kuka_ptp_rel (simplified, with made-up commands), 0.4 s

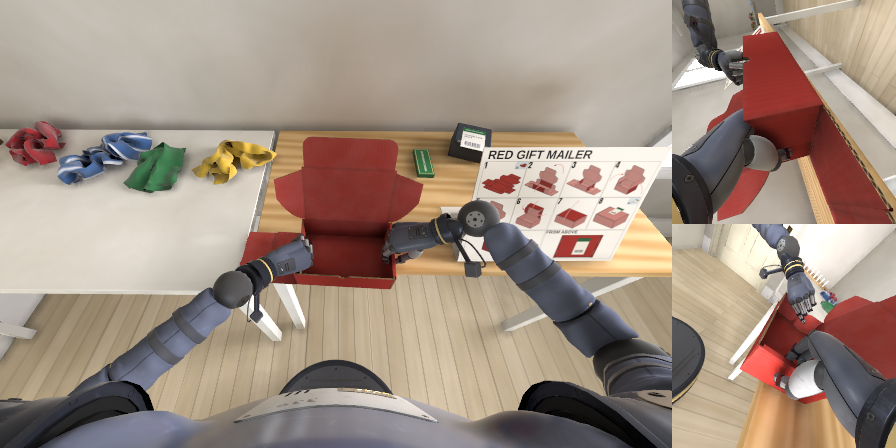R joints 17 44 -31 108 85 -68 -57, 414 -140 854, 2 19 -98, 6 98 19, 0, tips 16 38 123, 16 57 124, 7 47 63, -10 43 56, -22 41 51. L joints -3 36 -36 117 24 -21 -66, 467 90 848, 88 -5 -47, 2 100 -7, 0, tips 13 -40 124, 17 -51 125, 6 -45 62, -10 -43 56, -22 -42 51. Torso joints 730. Base. Head 0 55. Camera 122 1 1431, 57 0 -82, 0 -100 0

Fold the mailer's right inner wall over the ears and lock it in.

R: PTP_REL {A1 -1.15, A2 5.03, A3 4.29, A4 -4.75, A5 8.26, A6 -3.42, A7 -9.83}
R: GRIP(0.2)
L: PTP_REL {A1 -1.31, A2 -13.17, A3 0.19, A4 -1.39, A5 -8.34, A6 -6.52, A7 -2.06}
SET_torso({t1 -1.2})
